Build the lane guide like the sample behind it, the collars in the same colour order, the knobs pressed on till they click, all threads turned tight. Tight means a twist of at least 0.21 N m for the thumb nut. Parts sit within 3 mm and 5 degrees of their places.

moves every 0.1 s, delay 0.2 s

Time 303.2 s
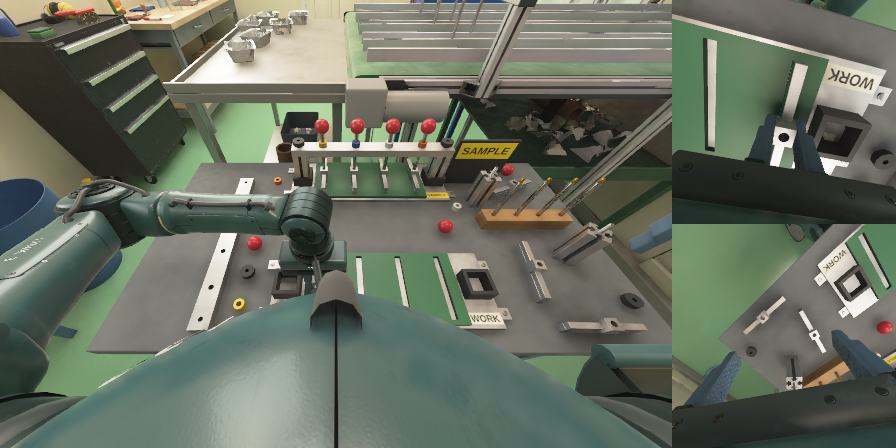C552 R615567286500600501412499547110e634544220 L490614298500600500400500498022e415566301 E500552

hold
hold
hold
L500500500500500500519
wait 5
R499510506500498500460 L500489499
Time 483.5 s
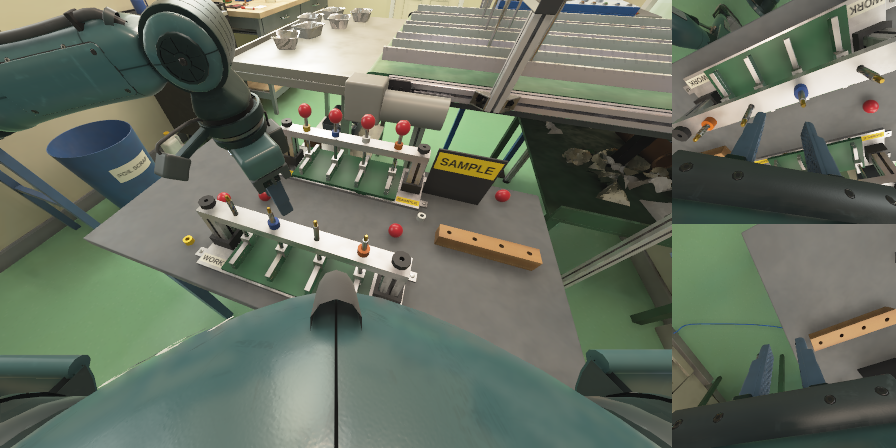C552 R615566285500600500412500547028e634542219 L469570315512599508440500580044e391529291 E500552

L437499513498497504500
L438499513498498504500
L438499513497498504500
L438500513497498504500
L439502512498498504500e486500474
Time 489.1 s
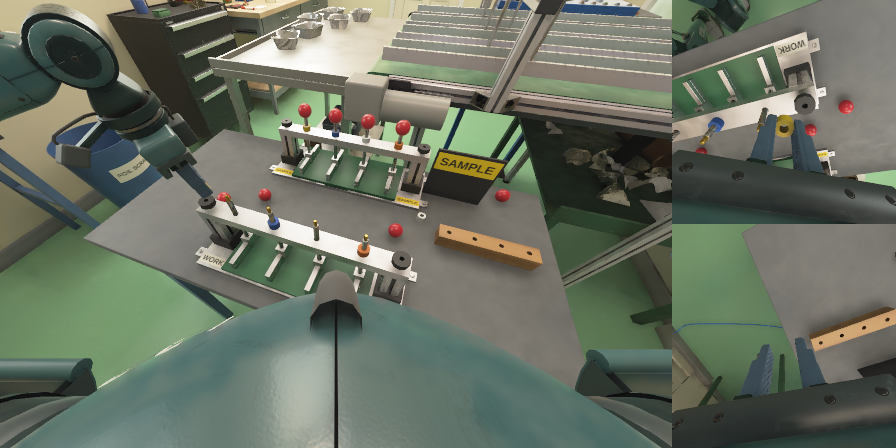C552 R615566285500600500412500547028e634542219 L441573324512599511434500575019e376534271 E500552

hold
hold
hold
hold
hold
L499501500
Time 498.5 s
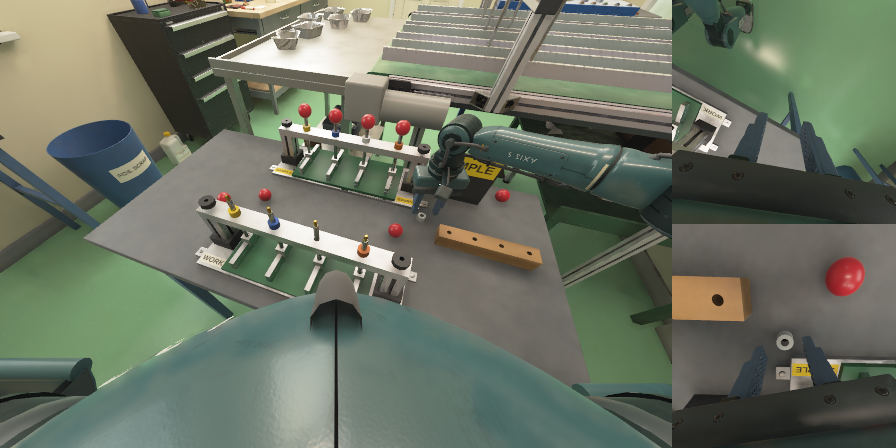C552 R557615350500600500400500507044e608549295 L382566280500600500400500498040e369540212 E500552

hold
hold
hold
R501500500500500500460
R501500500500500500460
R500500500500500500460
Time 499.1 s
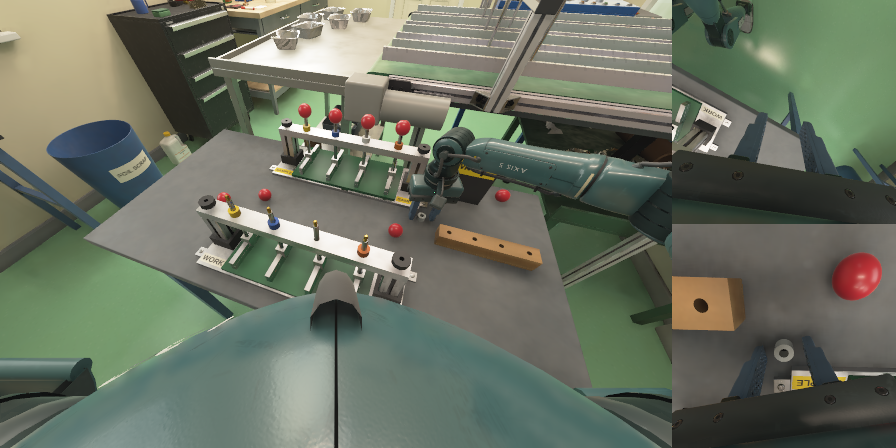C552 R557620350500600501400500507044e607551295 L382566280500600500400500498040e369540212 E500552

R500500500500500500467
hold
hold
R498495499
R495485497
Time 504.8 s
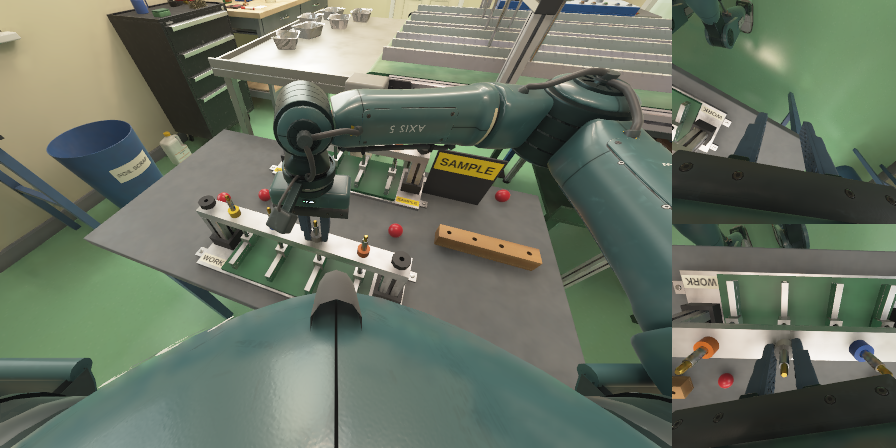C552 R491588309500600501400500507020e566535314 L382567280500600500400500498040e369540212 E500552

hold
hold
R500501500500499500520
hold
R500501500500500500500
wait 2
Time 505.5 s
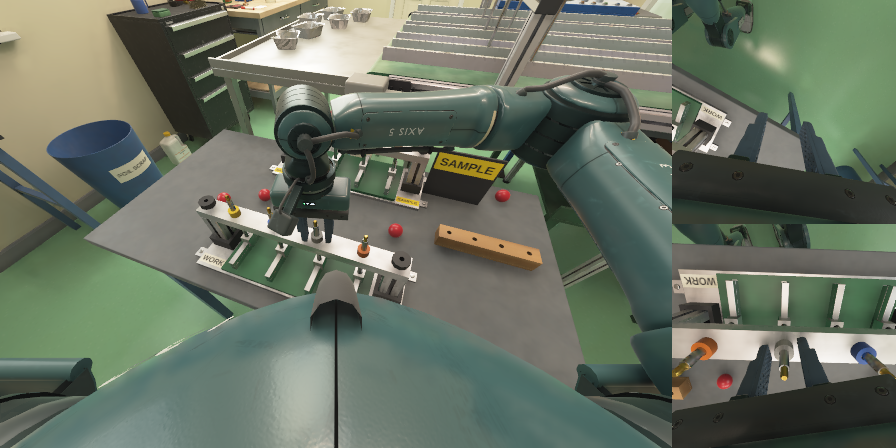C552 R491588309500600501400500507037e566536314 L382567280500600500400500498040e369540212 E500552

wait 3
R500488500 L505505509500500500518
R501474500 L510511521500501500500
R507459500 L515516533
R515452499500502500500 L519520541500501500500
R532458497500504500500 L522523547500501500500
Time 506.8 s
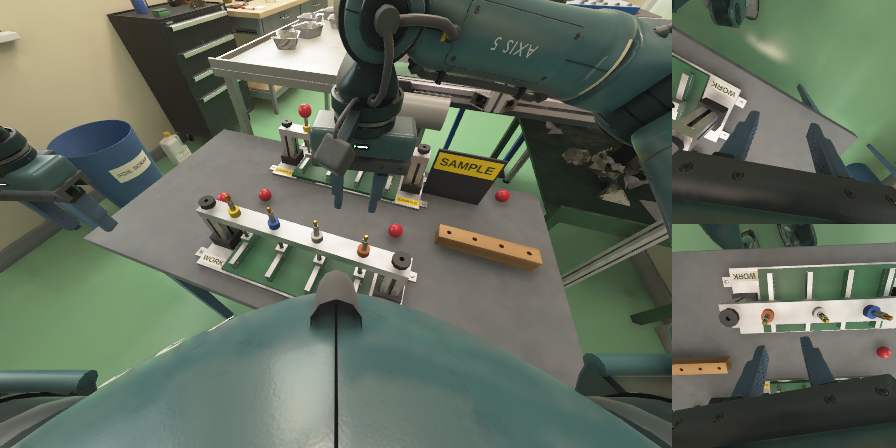C552 R510565308499600501401499515040e584525308 L395581309500600499400500501058e366538241 E500552

R564502494500508499500 L524525550
R564502494500508500500 L524525551500501500500
R564502495499507500500 L523525551500502500500
R564502495499507499500 L523524551
R565502494500508499500 L522524548501501500500
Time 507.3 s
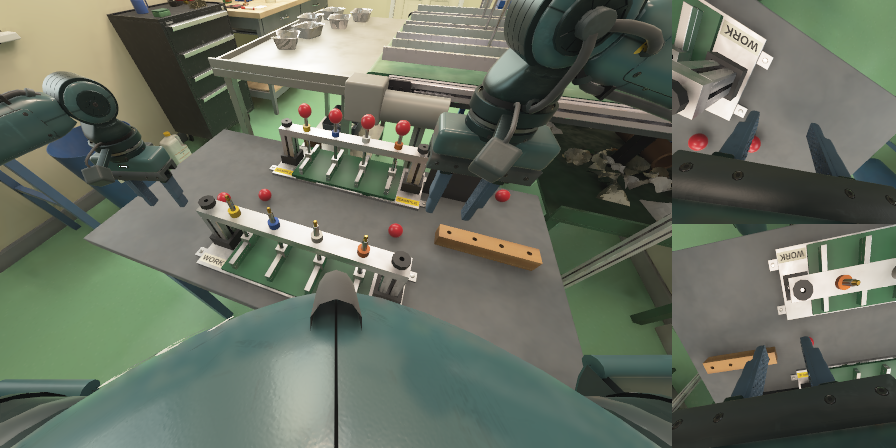C552 R544565306499600501404499529040e615530288 L407595336501600498400501503058e375543270 E500552

R563502494500508499500 L519522543501501500500e533508536
R561501495500507499500 L513520531e526504526
R556501496500506499500 L508517519e517506515
R544501496500505500500 L503509509e507504505
R532501497500504500500 L500503503
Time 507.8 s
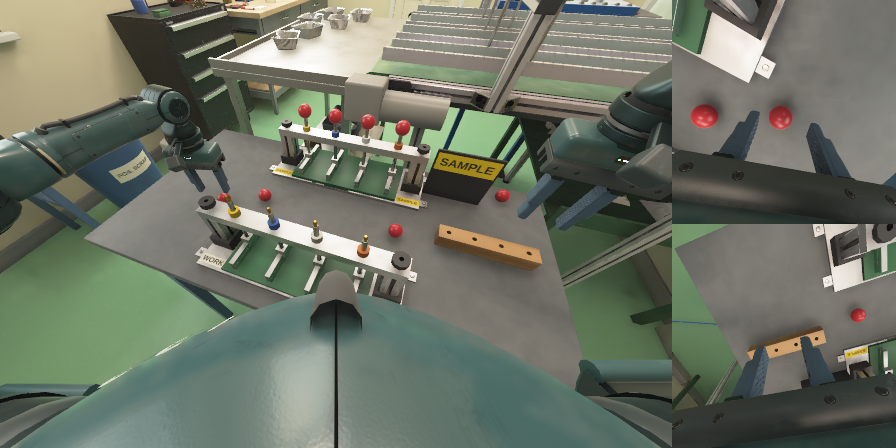C552 R578566303500600501409499541040e633536257 L417607359501600498400501506058e391548290 E500552

R516500499
R505500500
hold
hold
hold
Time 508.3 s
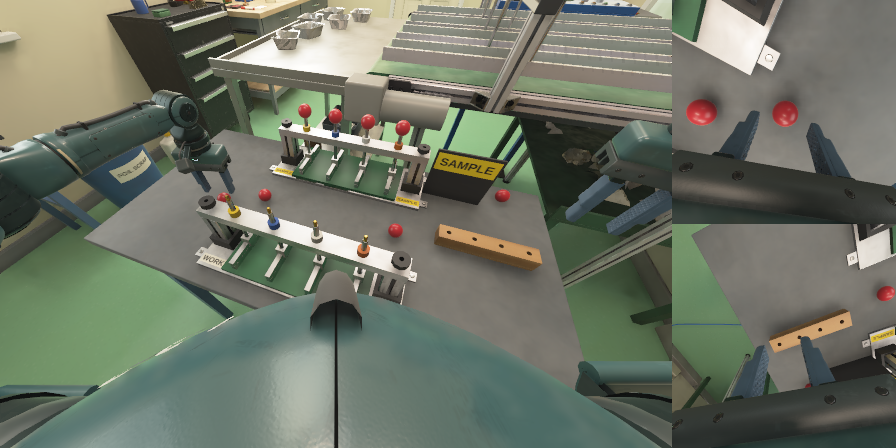C552 R593566302500600501411499546040e635537245 L418610362501600499400501505058e393549292 E500552

hold
hold
R499500500
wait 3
L500511500
L500522500
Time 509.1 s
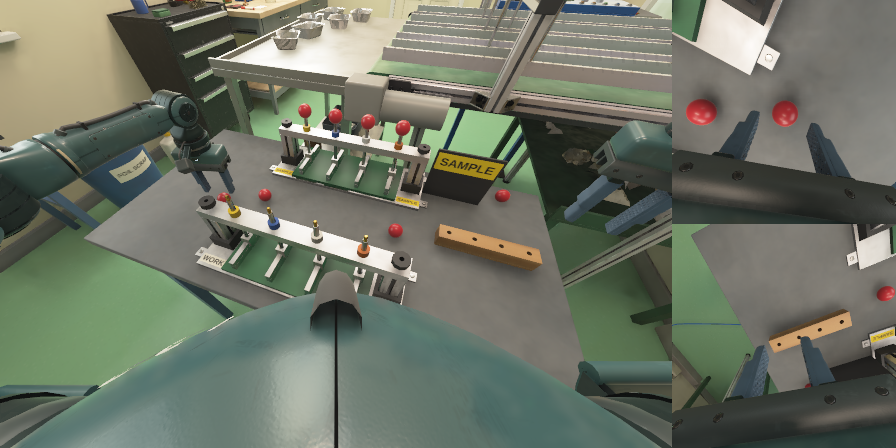C552 R592566302500600501411499546040e635537246 L418610362501600499400501505058e393549292 E500552

L499527500
L499524500
L500515500501501501500
hold
L500500500500500500500
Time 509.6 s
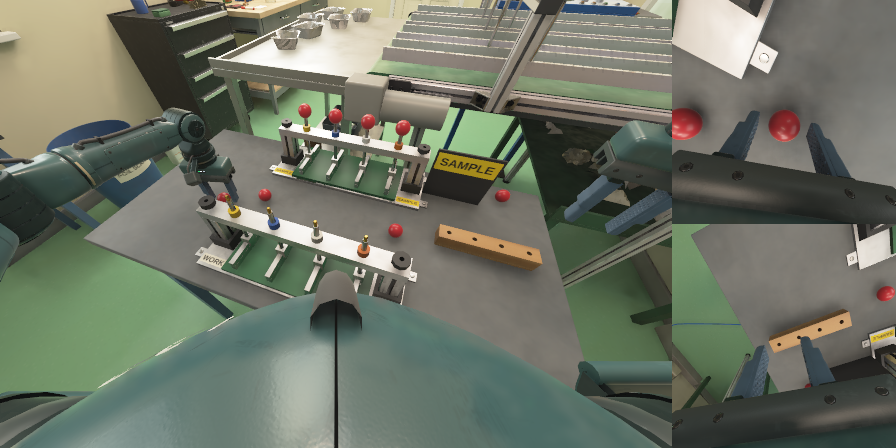C552 R592566302500600501411499546040e635537246 L418620362501600499400501505058e394554292 E500552

L499499500
hold
hold
hold
L500500500500500500460
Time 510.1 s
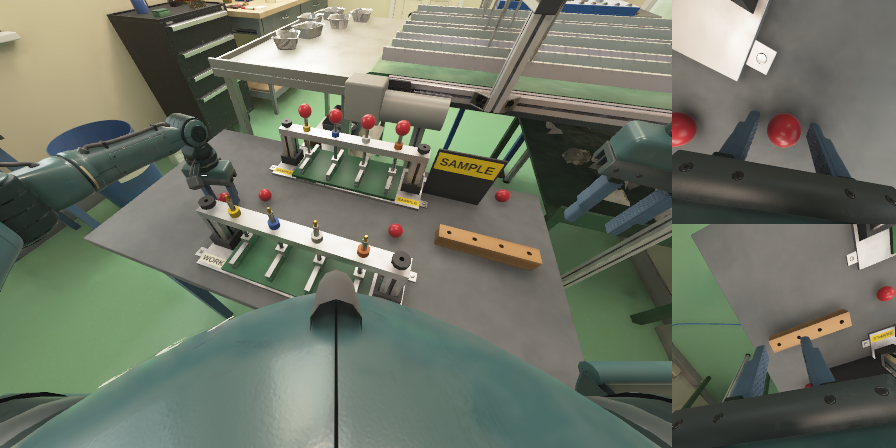C552 R592566302500600501411499546040e635537246 L417621362500600499400500506058e394554292 E500552

L500500500500500500460
L500500500500500500460
L500500500500500500460
L500500500500500500464
hold
L500494500
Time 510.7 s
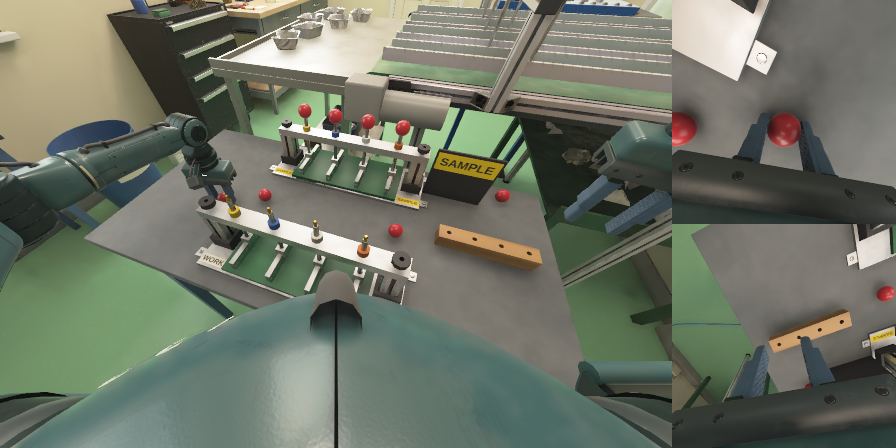C552 R592566302500600501411499546040e635537246 L417621362500600499400500506035e394554292 E500552

L500482500
L501466499
L503452496
L509446489e491477496
L516448478e488478492
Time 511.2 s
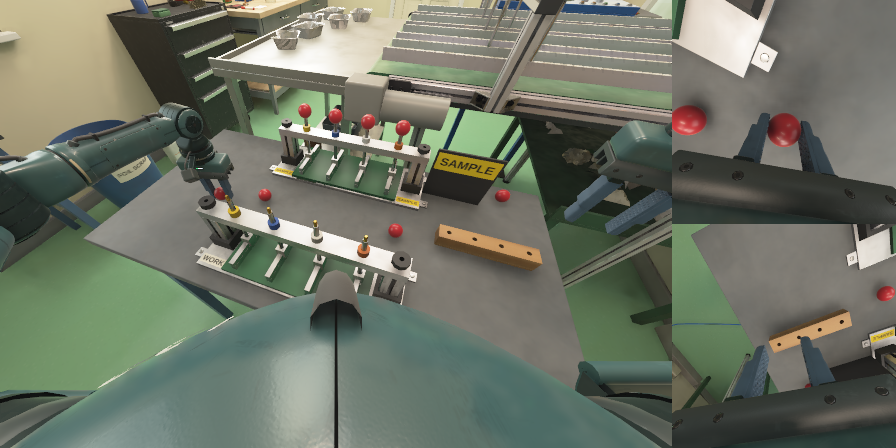C552 R592566302500600501411499546040e635537246 L418614362500600499400500506035e393551292 E500552

L525454467e486482488
L530463459e488487489
L533469456
L534470454
L533471455
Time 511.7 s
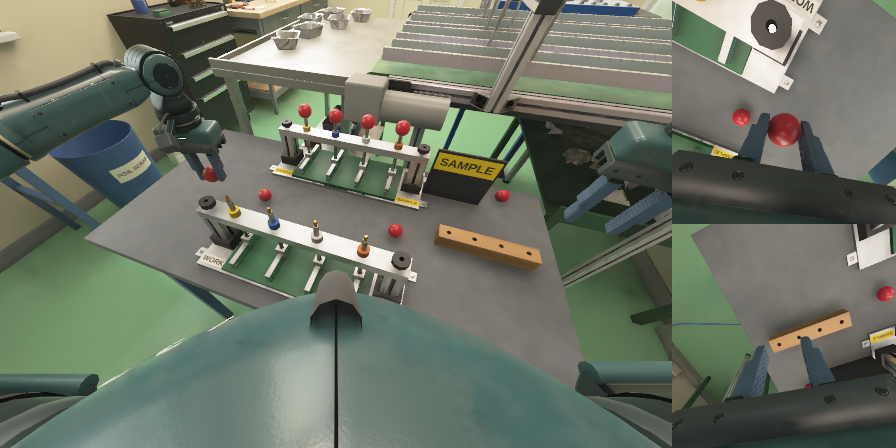C552 R592566302500600501411499546040e635537246 L430586346500600500400500506035e386541286 E500552

L532472457
L527480464
L519492475
L511500485
hold
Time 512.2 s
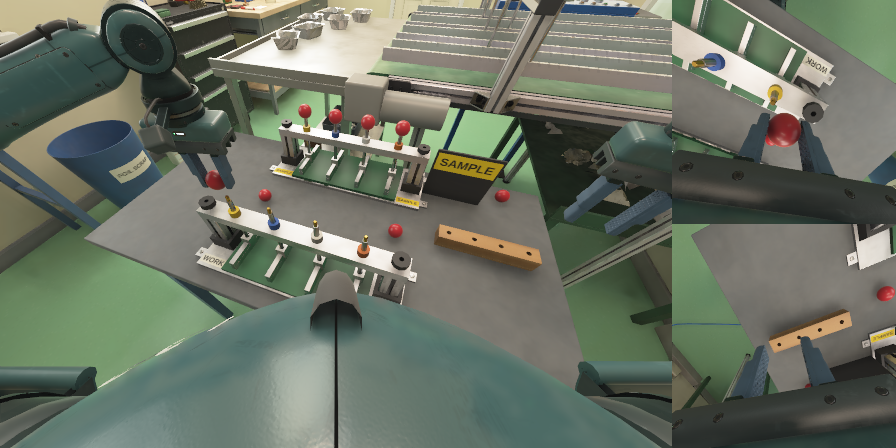C552 R592566302500600501411499546040e635537246 L444574327500600500400499506035e385537285 E500552

L502500499
hold
hold
L500501500
L500502500
L500504500
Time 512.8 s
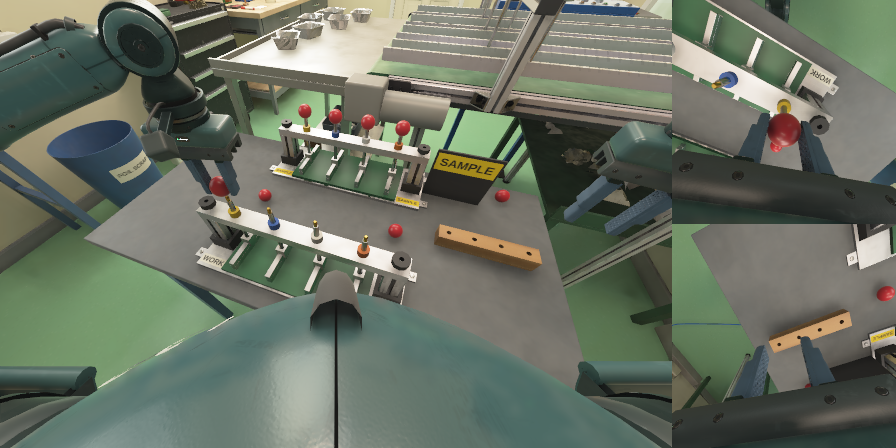C552 R592566302500600501411499546040e635537246 L447573323500600499400500506035e386537286 E500552

L500505500
L500506500
L500506500
L500506500e498499498
L500505500
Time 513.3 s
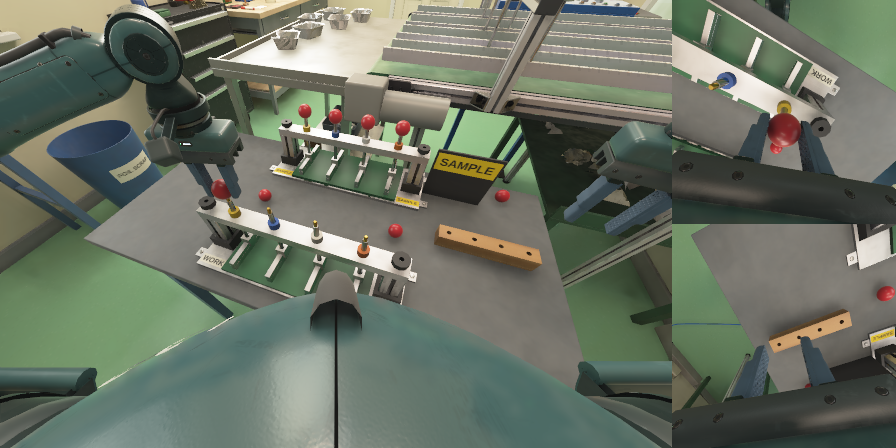C552 R592566302500600501411499546040e635537246 L448576323500600499400500506035e386538286 E500552

L500503501
hold
L500500500
hold
hold
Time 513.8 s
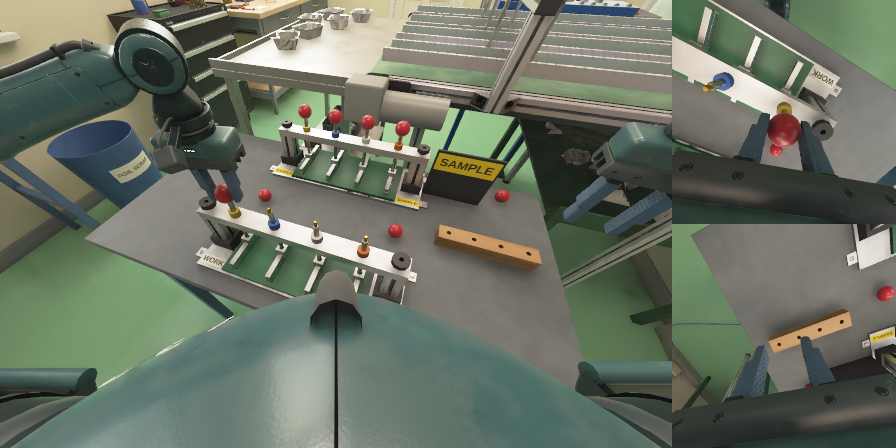C552 R592567302500600501411499546040e635537245 L448578323500600499400500506035e385538285 E500552

L500503500
L499507500
L499509500
L500512500
L499514500
L499515500
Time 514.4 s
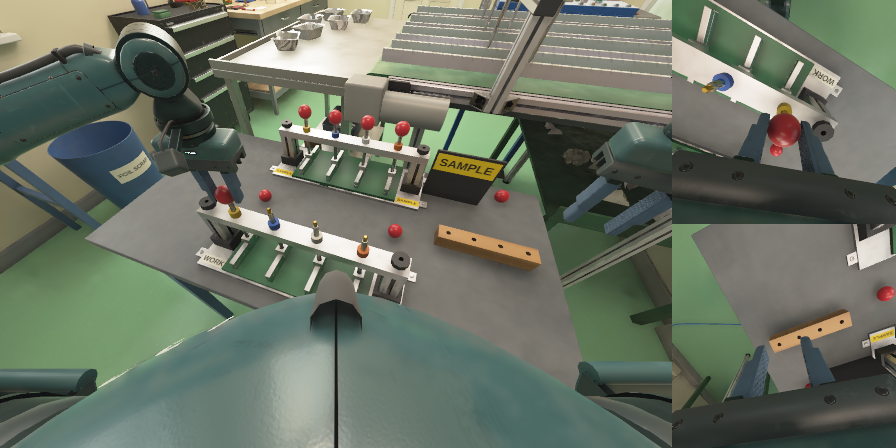C552 R592567302500600501411499546040e635537246 L447579324500600500400500506035e385539285 E500552

L499511499
L499506499
L499505499
hold
hold
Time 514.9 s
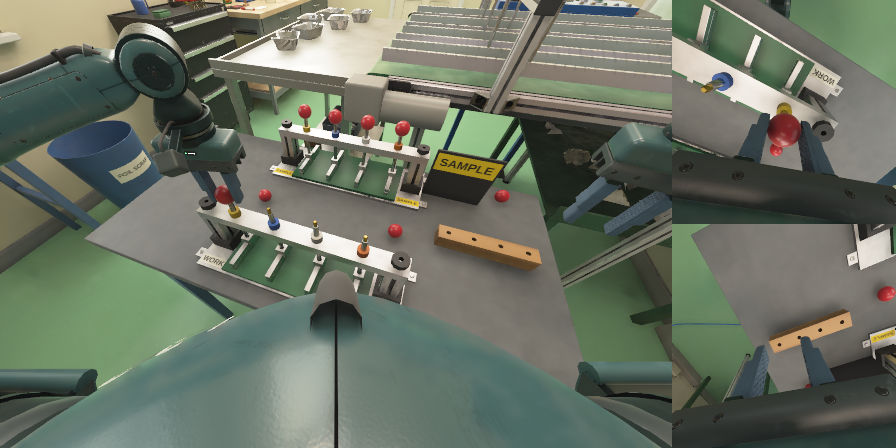C552 R592567302500600501411499546040e635537245 L447579323500600500400500506035e385539285 E500552

R500500501
L500500500500500500500
hold
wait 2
L500500500500500500519
hold
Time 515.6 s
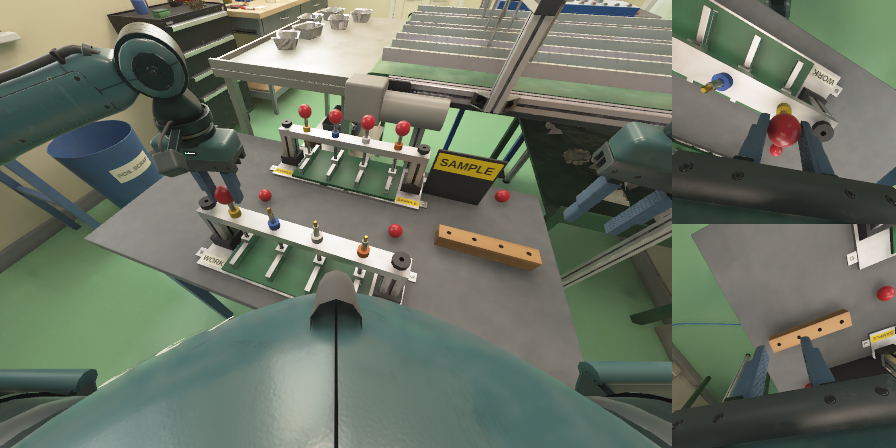C552 R592567302500600501411499546040e635537246 L447579323500600500400500506035e385539285 E500552

hold
hold
hold
hold
hold
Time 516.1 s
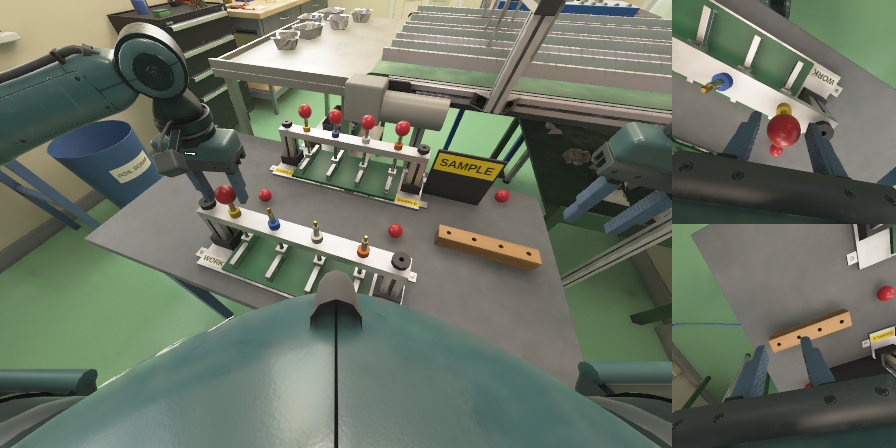C552 R592567302500600501411499546040e635537246 L447579323500600500400500506054e385539285 E500552

L500488500500500500504
L500479503
L500493518
L500517535
L499534546
L499540549
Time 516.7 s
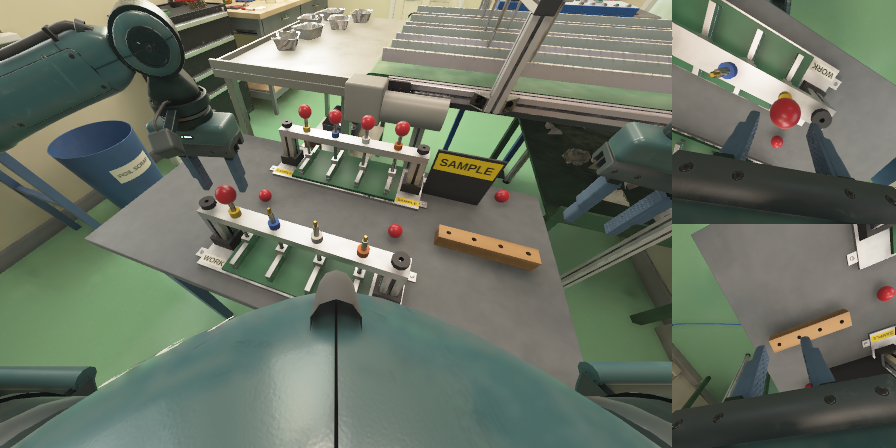C552 R592567302500600501411499546040e635537246 L447575328500600500400500506058e386537287 E500552

L499543549
L499543549e525513519
L499542547
L499538544
L500532532500500500500
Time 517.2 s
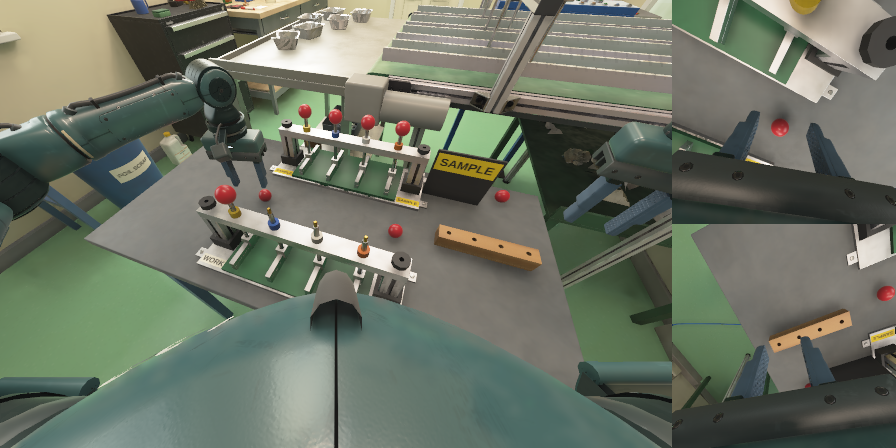C552 R592567302500600501411499546040e635537245 L446597354500600499400500506058e397545296 E500552

L500526520
L500515509
L499505503
hold
L500500500
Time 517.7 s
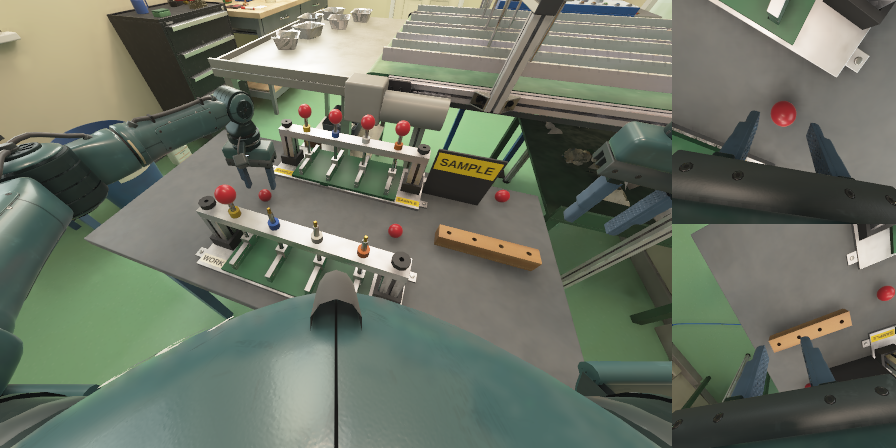C552 R592567302500600501411499546040e635537246 L446610366501600499400501506058e408551302 E500552

L500502500
L500511500
L500521500
L501526500
L501524500
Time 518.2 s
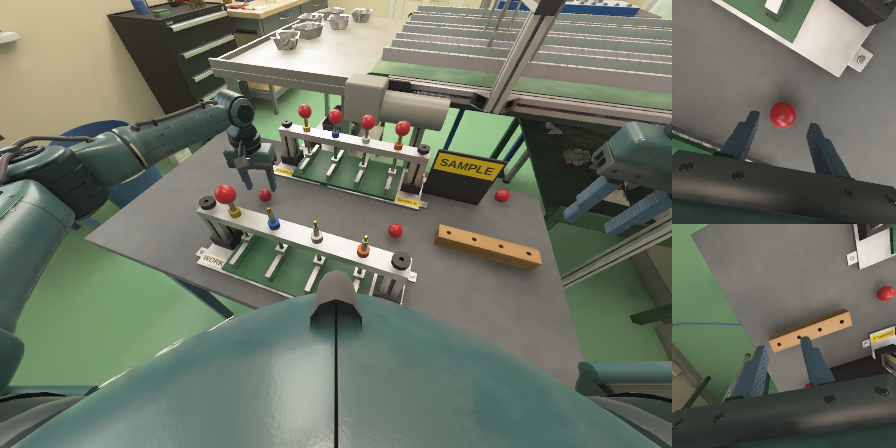C552 R592567302500600501411499546040e635537246 L446613366500600499400501506058e408552302 E500552

L500514500
L500505500
hold
hold
L501500500500500500460
L500500500500500500460
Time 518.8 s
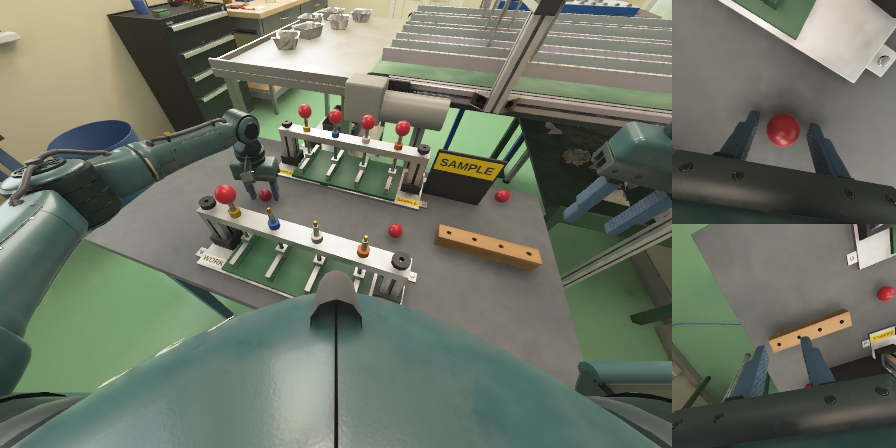C552 R592567302500600501411499546040e635537246 L446621366500600499400501506058e409556302 E500552

L500500500500500500460
L500500500500500500460
L500500500500500500464
hold
L500493499
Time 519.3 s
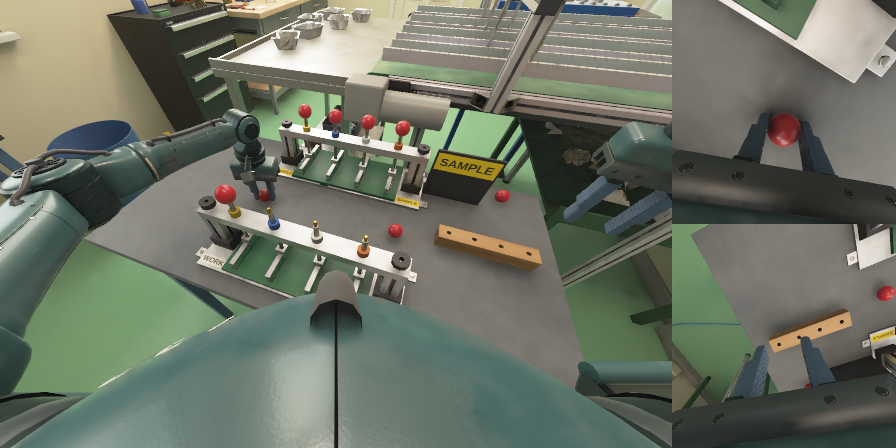C552 R592567302500600501411499546040e635537246 L446621366500600499400500506035e409556302 E500552

L500481499e496488501
L503467494
L507455484
L512453471
L517457460
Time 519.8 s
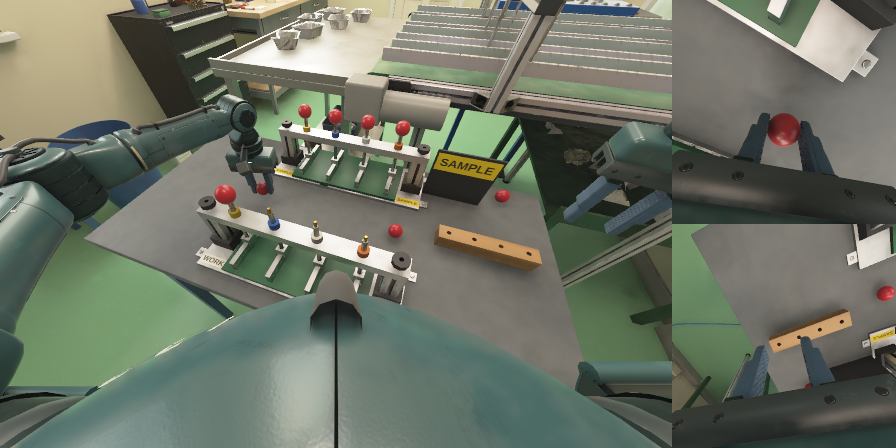C552 R592567302500600501411499546040e635537245 L447608363500600500400500506035e406550301 E500552

L520463452
L521464450e486486492
L522464449e491485495
L523464449e494484497
L522466450
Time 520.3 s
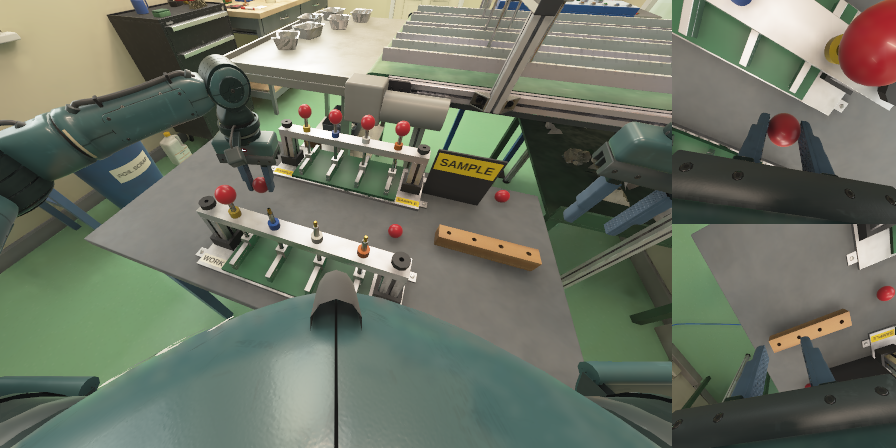C552 R592567302500600501411499546040e635537246 L458587339500600500400500506035e398543297 E500552

L520467453
L517474460e502480501
L512488472e502480500
L507497484
hold
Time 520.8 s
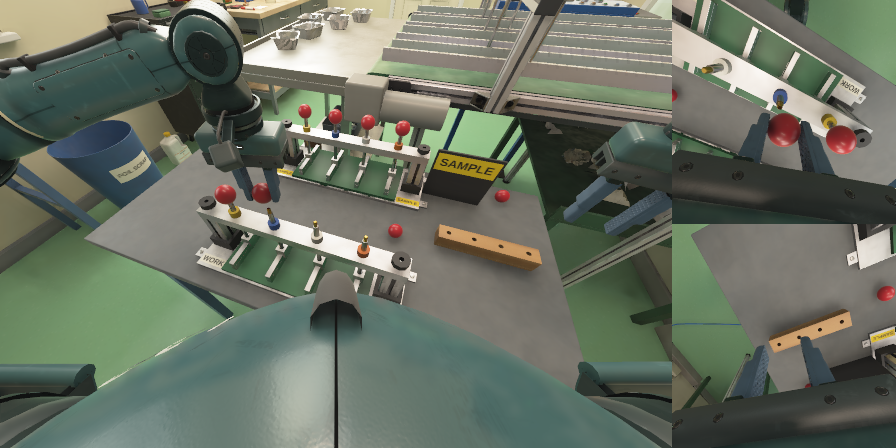C552 R592567302500600501411499546040e635537246 L467573318500600500400500506035e398535297 E500552

L501500499
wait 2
L500501500
L500502500
L500504500
L500505500
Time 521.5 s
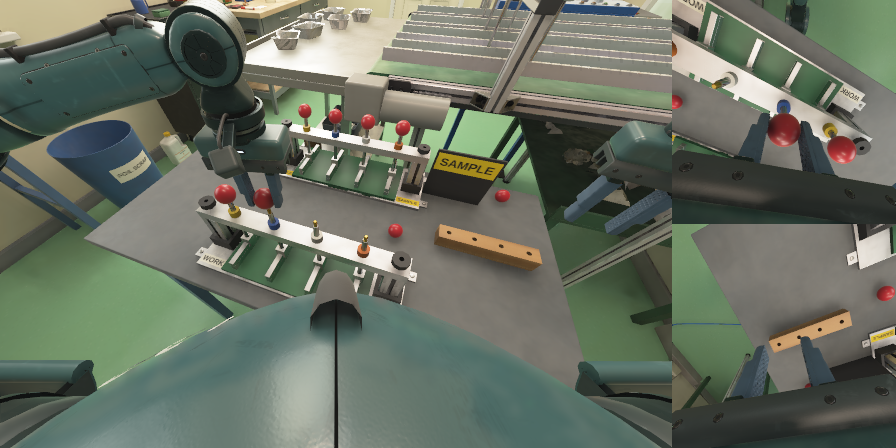C552 R592566302500600501411499546040e635537246 L469573316500600499400500506035e398533297 E500552

L500506500
L500506500
L500506500
L500505500
L500503500
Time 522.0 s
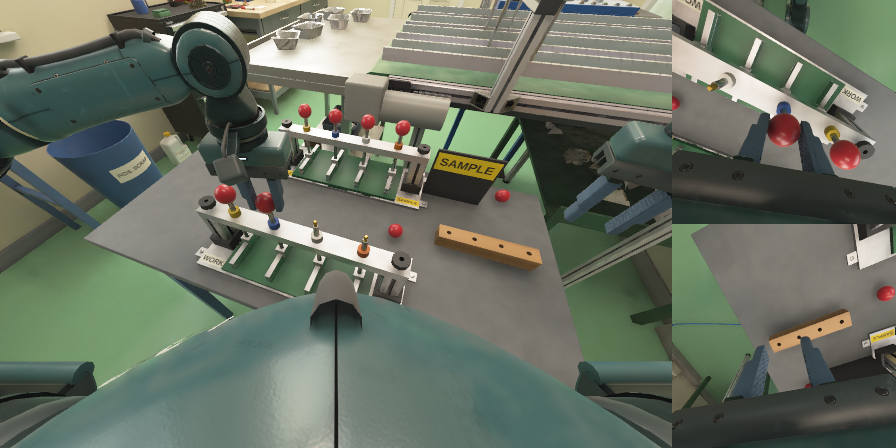C552 R592566302500600501411499546040e635537246 L469576316500600499400500506035e398534297 E500552

hold
hold
L500503500
L500507500
L500509500
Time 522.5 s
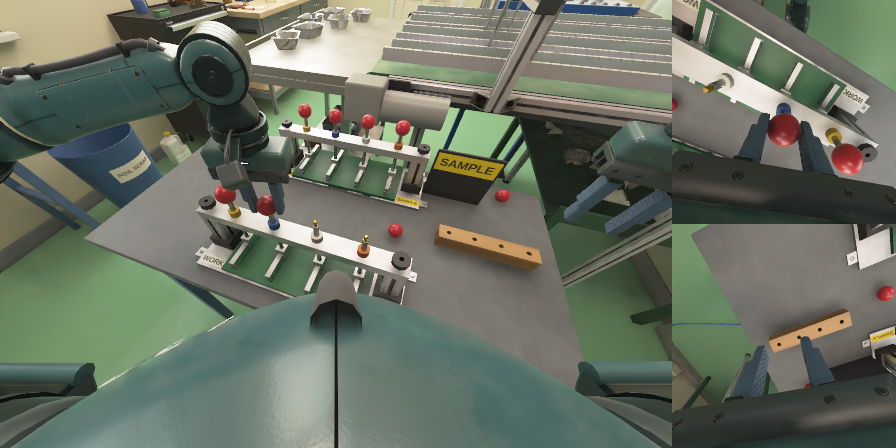C552 R592566302500600501411499546040e635537246 L469578316500600499400500506035e398535297 E500552

L500512500
L500514500
L499515500
L499510499
L499505499
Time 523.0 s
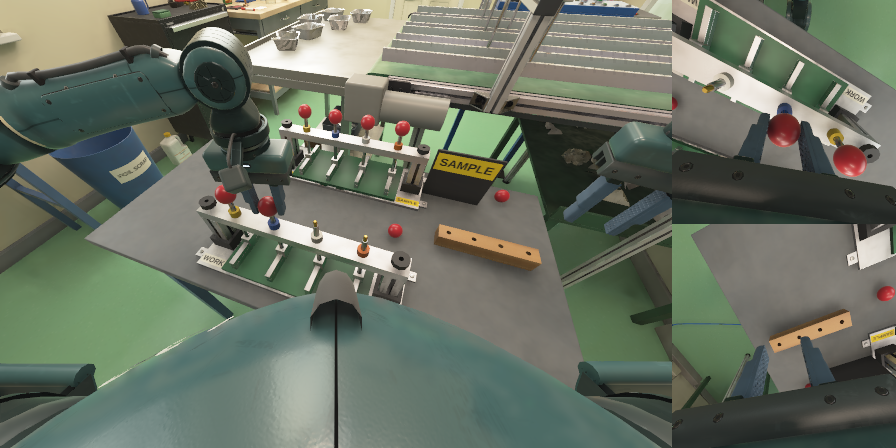C552 R592567303500600501411499546040e635537246 L469578316500600500400500506035e397535297 E500552

L499504499
hold
hold
hold
L500500500500500500500
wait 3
